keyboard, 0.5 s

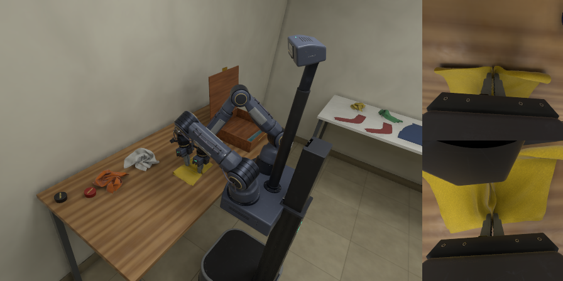R 40 989 1166, -2 100 0, 58 1 81, 4. L -39 989 1222, 22 96 -16, 58 0 81, 4. Base. Camera 1006, 6 55 83, 99 -11 0

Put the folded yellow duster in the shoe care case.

R> d1 r36 s1 x4 L> a1 r36 x4
